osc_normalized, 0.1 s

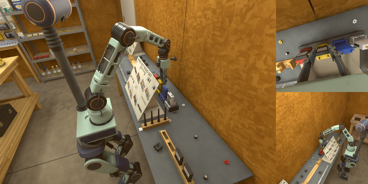R 525 186 973, 1 0 -100, -1 -100 0, 50. Base. Camera 114 -658 1590, 18 77 -61, 95 -30 -9

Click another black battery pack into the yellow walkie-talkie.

[0.000, 0.000, -0.020, 0.000, 0.000, 0.000, 0.41, 0.000, 0.000, 0.000]
